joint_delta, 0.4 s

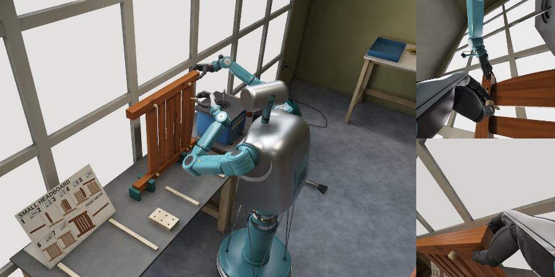R joints 90 49 -49 75 112 -56 43, 642 -215 542, 0 94 -34, 100 0 0, 38, tips 16 18 124, 22 71 126, 4 71 125. L joints 66 0 -63 117 -25 -71 0, 532 -95 486, 98 8 -18, -17 81 -56, 8, tips 15 -34 123, 20 -59 125, 4 -57 123. Torso joints 242. Base. Camera -380 1364 1474, 40 -70 -59, -85 -53 6

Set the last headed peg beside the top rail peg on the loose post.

R501499500499500499500485t503538487i498476492m500484494 L660475419384524573580492t505470486i499525488m500507497 B500500500
